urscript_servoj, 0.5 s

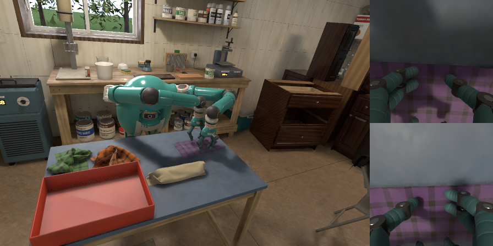R joints 143 7 -89 74 107 -79 1, 390 219 29, 6 0 -100, -7 100 0, 40, tips 0 -29 146, 12 28 147, -12 28 146. L joints 115 77 -76 108 -79 89 -29, 501 226 27, -5 0 -100, 6 -100 -1, 40, tips 0 29 146, 12 -28 147, -12 -28 147. Torso joints 321. Base. Camera 1330 -352 689, -79 40 -46, 40 91 11
servoj([2.4914, 0.1218, -1.5497, 1.2986, 1.8686, -1.3713, 0.0187]) # right
rq_move(173) # right
set_thumb([0.000, -0.029, 0.146]) # right
set_index([0.012, 0.028, 0.147]) # right
set_middle([-0.012, 0.028, 0.146]) # right
servoj([2.0130, 1.3384, -1.3297, 1.8802, -1.3858, 1.5539, -0.5146]) # left
rq_move(174) # left
set_thumb([0.000, 0.029, 0.146]) # left
set_index([0.012, -0.028, 0.147]) # left
set_middle([-0.012, -0.028, 0.147]) # left
set_torso([0.321])
set_base([0.000, 0.000, 0.0000])

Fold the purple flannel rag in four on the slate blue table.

servoj([2.4852, 0.1197, -1.5534, 1.3000, 1.8636, -1.3666, 0.0208]) # right
set_thumb([0.000, -0.030, 0.146]) # right
servoj([2.0221, 1.3392, -1.3555, 1.8809, -1.3858, 1.5354, -0.5169]) # left
set_thumb([0.000, 0.029, 0.145]) # left
set_torso([0.322])
